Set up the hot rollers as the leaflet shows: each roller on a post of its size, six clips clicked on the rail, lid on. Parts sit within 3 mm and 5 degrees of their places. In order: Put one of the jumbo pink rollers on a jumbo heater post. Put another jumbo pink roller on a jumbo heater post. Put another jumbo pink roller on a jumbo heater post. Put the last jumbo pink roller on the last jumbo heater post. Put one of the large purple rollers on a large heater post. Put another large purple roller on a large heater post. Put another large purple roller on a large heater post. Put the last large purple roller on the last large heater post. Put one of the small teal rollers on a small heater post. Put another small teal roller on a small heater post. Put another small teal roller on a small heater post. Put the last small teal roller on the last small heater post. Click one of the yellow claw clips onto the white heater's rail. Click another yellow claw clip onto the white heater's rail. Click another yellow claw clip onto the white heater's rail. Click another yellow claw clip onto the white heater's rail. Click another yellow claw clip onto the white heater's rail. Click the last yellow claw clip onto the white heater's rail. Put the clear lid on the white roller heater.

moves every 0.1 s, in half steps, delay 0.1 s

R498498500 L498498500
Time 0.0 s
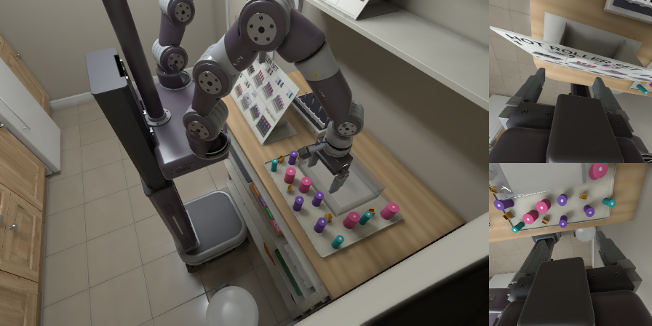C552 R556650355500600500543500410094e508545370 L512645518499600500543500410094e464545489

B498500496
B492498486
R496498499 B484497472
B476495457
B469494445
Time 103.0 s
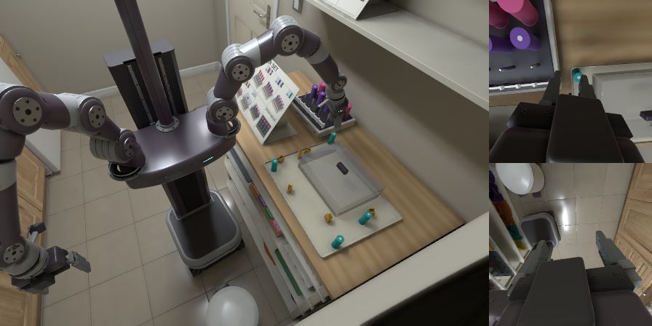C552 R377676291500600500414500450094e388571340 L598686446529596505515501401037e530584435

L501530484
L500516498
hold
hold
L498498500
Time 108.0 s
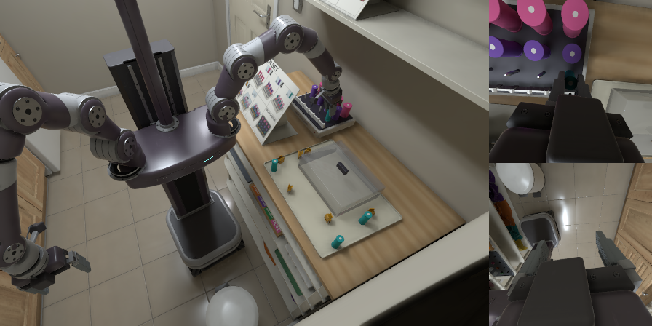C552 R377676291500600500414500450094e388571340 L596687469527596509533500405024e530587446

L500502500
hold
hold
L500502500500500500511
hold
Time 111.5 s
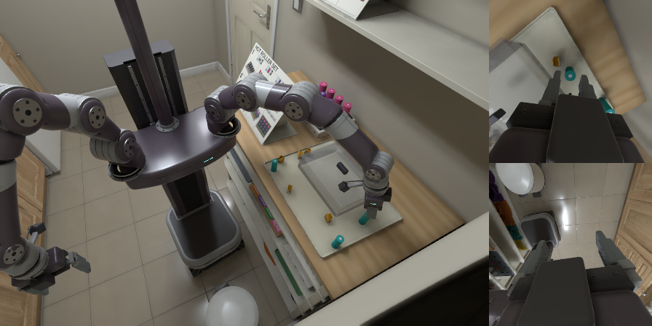C552 R377676291500600500414500450094e388571341 L604690345527596490464500407038e536605387

L498506502
L500500502500500500500
hold
hold
hold
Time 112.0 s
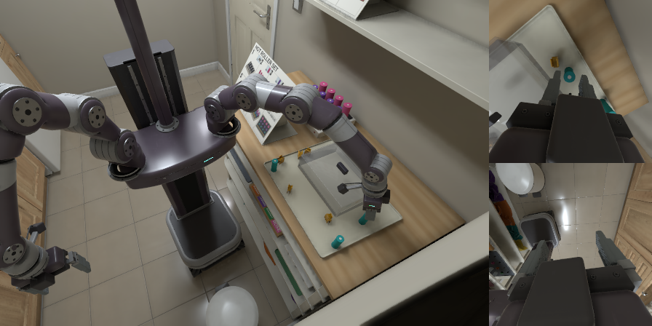C552 R377676291500600500414500450094e388571341 L604691345527596490464500407038e536606387

hold
hold
L498498504
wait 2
L500498502
hold
L500500502
L500504502
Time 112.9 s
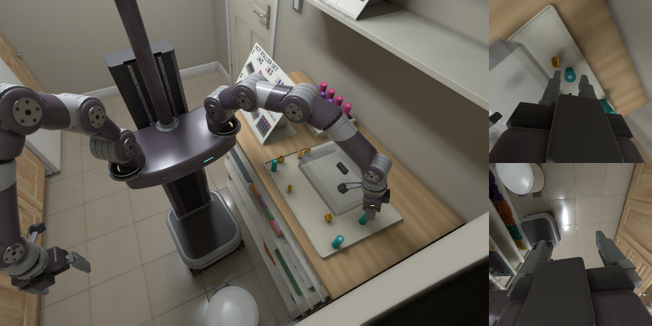C552 R377676291500600500414500450094e388571341 L604691345527596490464500407038e536606387

L502512500
L502524500
L502534500
L500530502
L500518502
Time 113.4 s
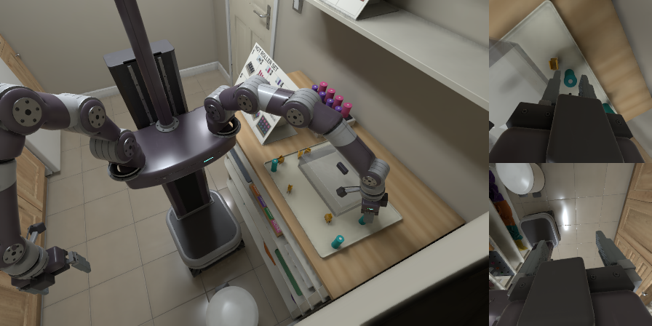C552 R377676291500600500414500450094e388571341 L605697345527596490464500407038e538610386

L498508502
hold
L498498502
L498496502500500500462
L500498502
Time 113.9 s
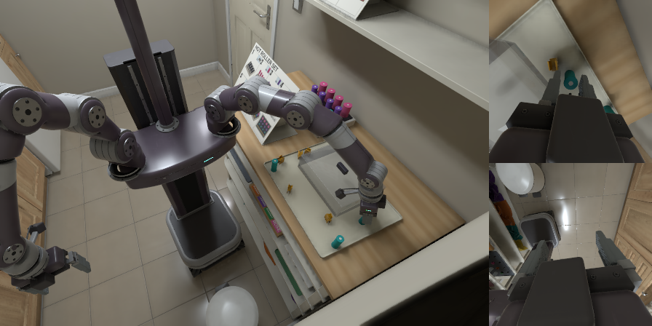C552 R377676291500600500414500450094e388571341 L605698345527596490464500407024e538611386

hold
hold
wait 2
L498480502
L498454504
L497422510
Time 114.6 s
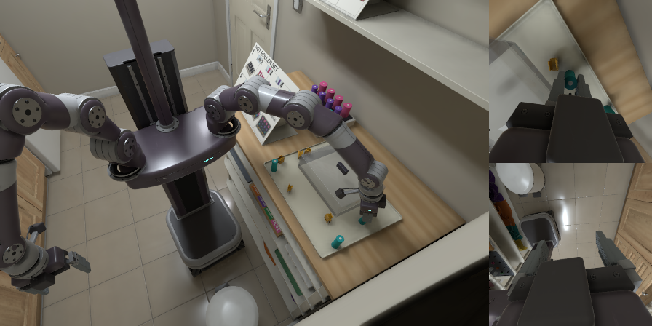C552 R377676291500600500414500450094e388571341 L605697345527596490464500407024e538610386

L497402520500496500500
L494396540500494500500
L491406560500490502500
L489426582500486502500
L488444597502484502500
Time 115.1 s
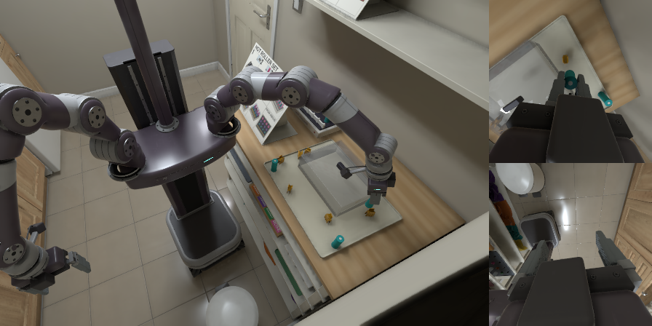C552 R377676291500600500414500450094e388571341 L604673354528595490469499405024e531591396

L488466609502482502500
L487482613502480502500
L487492615500480500500
L485496617502480500500
L485498617502480500500
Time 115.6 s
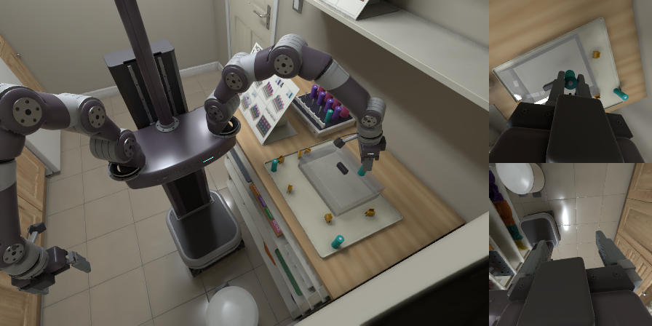C552 R377676291500600500414500450094e388571340 L601666383529595495485499401024e525580410

L485498617502480502500
L485500617502478502500
L487500617502478500500
L485500617500480500500
L485498617500480500500
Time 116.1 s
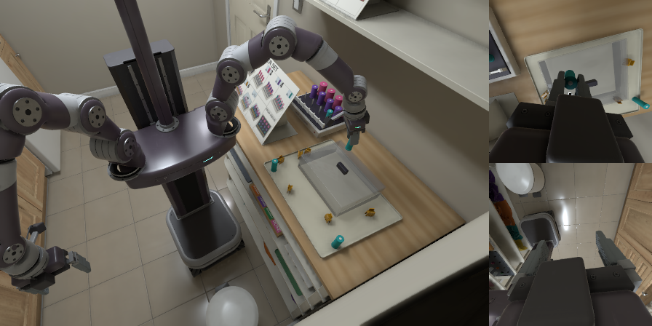C552 R377676291500600500414500450094e388571340 L598666409529596500502500400024e521576420

L485498617502480500500
L485500617502480500500
L487500617502480500500
L485500617502480502500
L485500617502478502500
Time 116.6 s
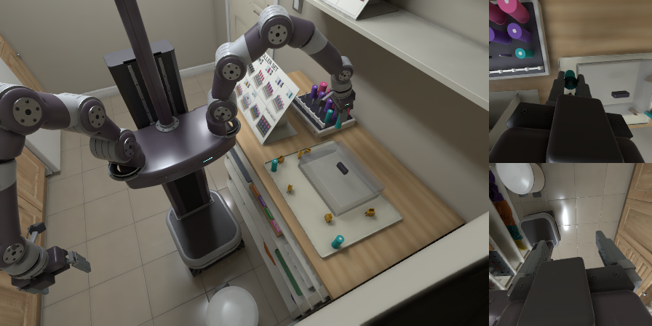C552 R377676291500600500414500450094e388571340 L594666443529596505521499402024e519574433

L485500617502478500500
L487498615502480500500
L485500615502480500500
L486510609502482500500
L488522595502484500500
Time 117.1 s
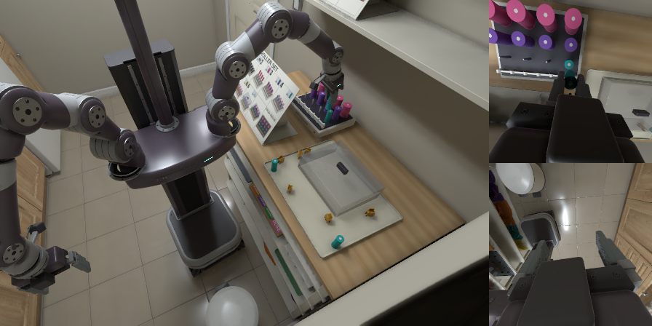C552 R377676291500600500414500450094e388571340 L591666472527596510538499407024e520577445

L492532562502488500500
L496532528
L498524508
L498510502
hold
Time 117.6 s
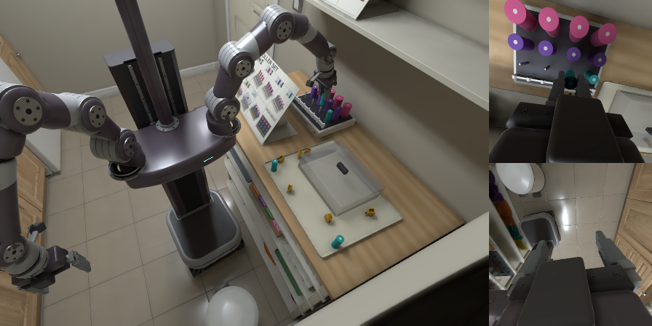C552 R377676291500600500414500450094e388571340 L590673483526596513544500410024e522580450

hold
hold
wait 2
L500498498
hold
L498500498
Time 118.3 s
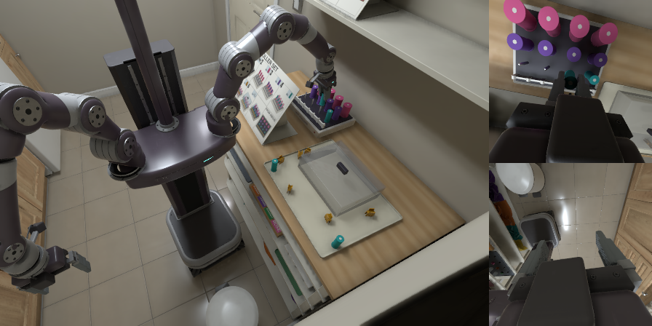C552 R377676291500600500414500450094e388571340 L590674483526596513544500410024e522580450

hold
L498498500
L500498500
L500506502
L500518502
L500526502
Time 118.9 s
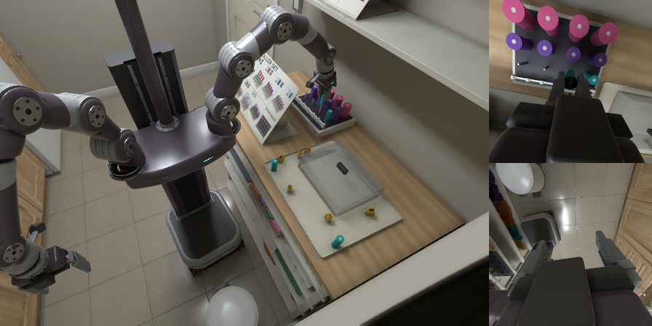C552 R377676291500600500414500450094e388571340 L590675483526596513544500410024e523581450

L500530500
L498538500500500498500
L500544500
L500540500
L500528500
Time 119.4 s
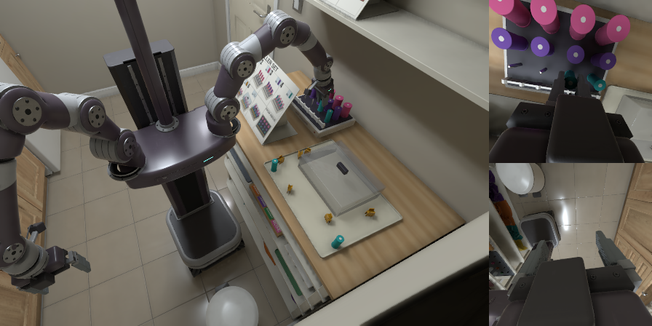C552 R377676291500600500414500450094e388571340 L590684483526596513544500410024e526585451

L500514500
L500504500
hold
hold
L500502500500500500511
